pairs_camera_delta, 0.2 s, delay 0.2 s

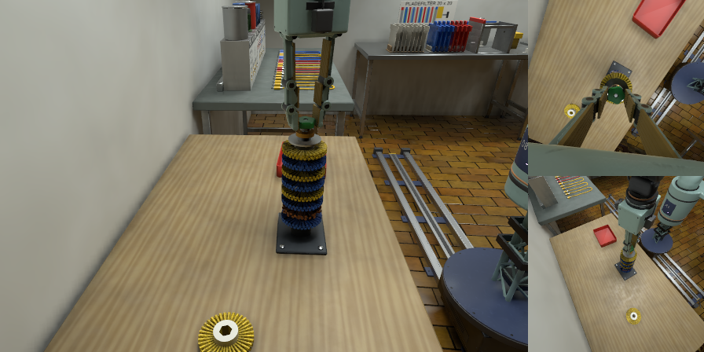R 88 -127 732, 1 87 49, 96 -15 24, 41. Camera 561, -2 -87 -49

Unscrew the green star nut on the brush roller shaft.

position x=+0 y=+0 z=+0 rotation rx=-0.6 ry=-33.1 rz=-18.5 grip=-13
